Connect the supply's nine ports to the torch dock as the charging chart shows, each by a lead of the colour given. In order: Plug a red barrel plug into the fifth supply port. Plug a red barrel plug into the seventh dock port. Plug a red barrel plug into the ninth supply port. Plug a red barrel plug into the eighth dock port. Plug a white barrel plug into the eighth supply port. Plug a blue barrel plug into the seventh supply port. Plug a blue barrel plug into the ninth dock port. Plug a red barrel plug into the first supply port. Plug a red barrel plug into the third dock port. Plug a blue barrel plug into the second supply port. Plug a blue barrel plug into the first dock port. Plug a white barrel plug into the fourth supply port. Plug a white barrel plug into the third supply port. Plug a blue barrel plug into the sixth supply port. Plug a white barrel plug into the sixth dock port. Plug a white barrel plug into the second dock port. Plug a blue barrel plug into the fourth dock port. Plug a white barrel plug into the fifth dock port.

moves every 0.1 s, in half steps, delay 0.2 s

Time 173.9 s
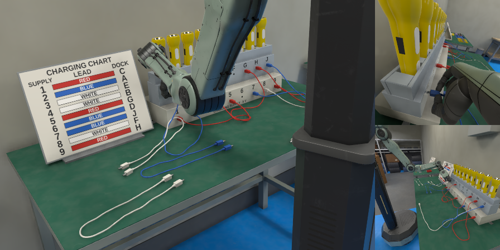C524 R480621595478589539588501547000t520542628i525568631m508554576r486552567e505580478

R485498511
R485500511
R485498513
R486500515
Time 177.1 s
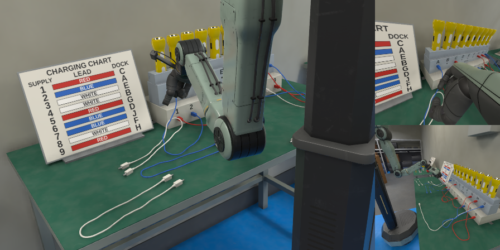C524 R476612554457590507516500599012t522535629i523579631m508552589r487548579e524594444

R468504397499422503500
R465506394498420501500
R461506393498420501500
R458508390498420501500
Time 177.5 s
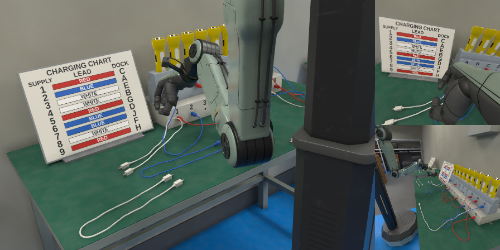C524 R470613531460590483460500592012t522534629i523579631m508552589r487548579e527595437

R456508386498420501500
R455510382498420501500
R455512380498422501500
R451512377498424501500
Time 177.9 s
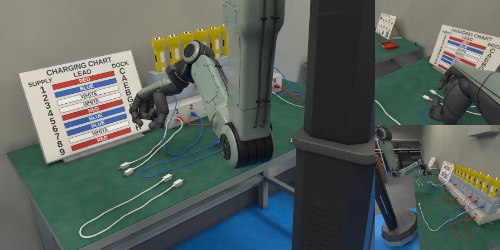C524 R462614505477591465415499553012t522534629i523579631m508552589r487548579e527595436

R451512377497428499500
R452512379497434499500
R451512381496442501500
R453514381496456501500
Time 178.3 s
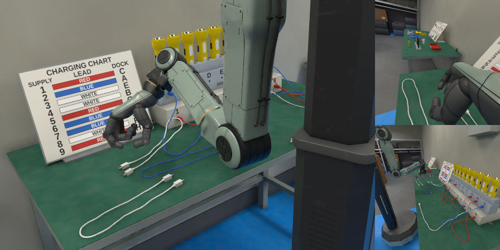C524 R452617478501591459400501500012t522534629i523579631m508552589r487548579e525595437

R453514381498468501500
R453514383499484503500
R456514384
R461514395
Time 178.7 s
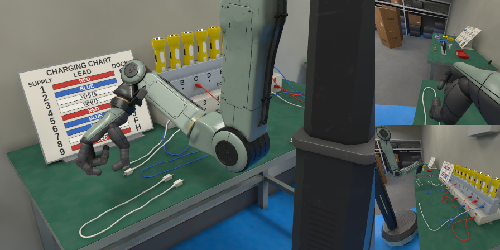C524 R444620455513591461404501471012t522534629i523579631m508552589r487548579e523595435

R464512409
R471510432
R481508454
R490504476
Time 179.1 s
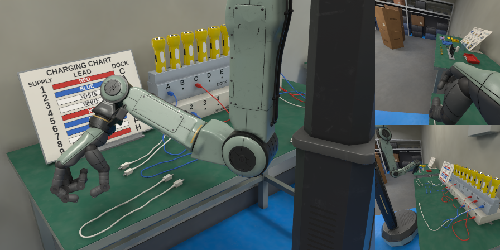C524 R435623432514591461405501469012t522534629i523579631m508552589r487548579e528595430

R498502492498500501500
hold
R500500500
hold
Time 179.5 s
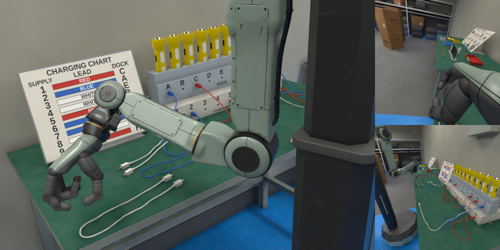C524 R432624426513591460405500469012t522534629i523579631m508552589r487548579e528595430

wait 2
R501500497
hold
R500500500
hold
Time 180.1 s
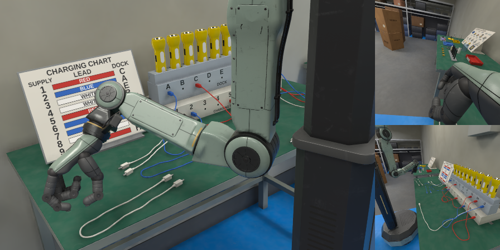C524 R432624426513591460405500469012t522534629i523579631m508552589r487548579e529595430

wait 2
B500500497
B500500492
B500500486
B500500482
B500500477
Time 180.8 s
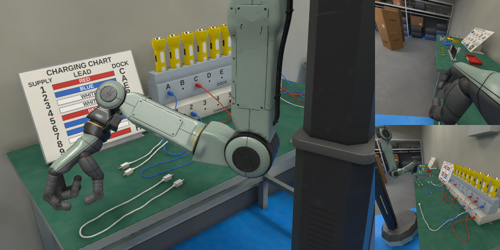C524 R432624427513591460405500470012t522534629i523579631m508552589r487548579e529595430

B500500473
B500500469
R501500502 B500500465
B500500461
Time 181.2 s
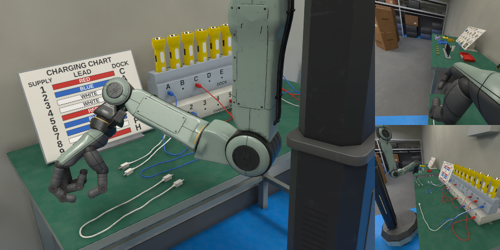C524 R433624434510591459403500476012t522534629i523579631m508552589r487548579e530595431

B500500457
B500500454
B500500450
B500500447
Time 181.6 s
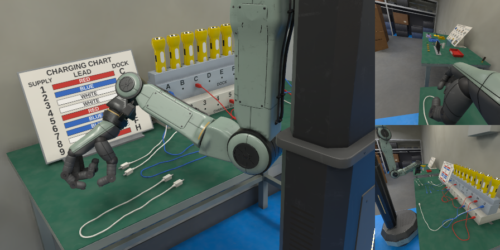C524 R436624448505591458401500488012t522534629i523579631m508552589r487548579e531595433

B500500444
B500500442
B500500439
B500500437
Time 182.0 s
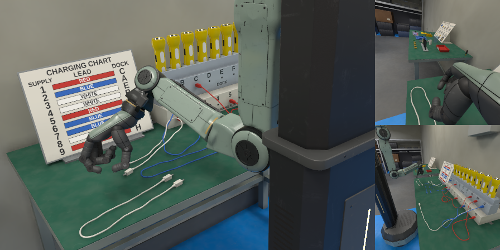C524 R442624465498591458400500504012t522534629i523579631m508552589r487548579e534595434

B500500435
B500500433
B500500432
B500500431
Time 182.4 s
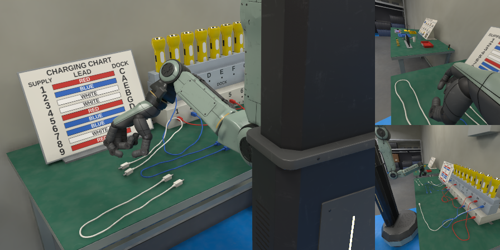C524 R454624484490591459403500524012t522534629i523579631m508552589r487548579e537595436

B500500431
B500500430
B500500430
B500500430
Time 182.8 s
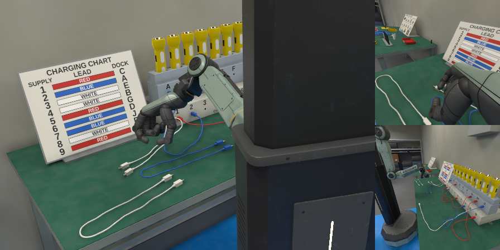C524 R470624501481591462410500544012t522534629i523579631m508552589r487548579e542595437

B500500431
B500500432
B500500433
B500500435
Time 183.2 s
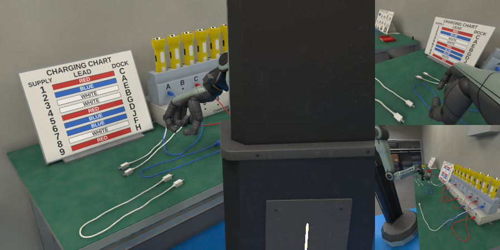C524 R490624515474591467422500562012t522534629i523579631m508552589r487548579e546595437

B500500436
B500500438
B500500441
B500500443
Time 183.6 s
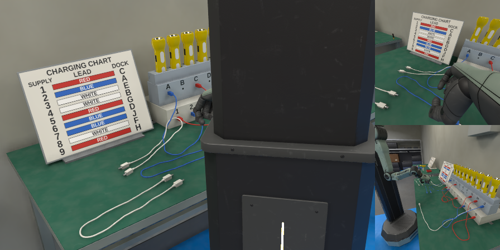C524 R511624524468591473436500577012t522534629i523579631m508552589r487548579e550595436

B500500446
B500500449
B500500453
B500500456
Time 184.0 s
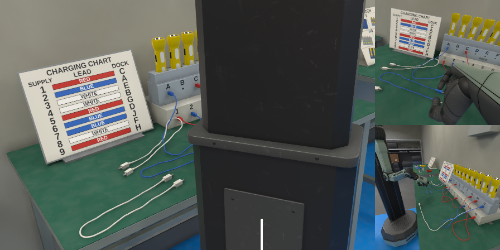C524 R528624528464591478449500586012t522534629i523579631m508552589r487548579e553595435

B500500460
B500500464
B500500468
B500500472
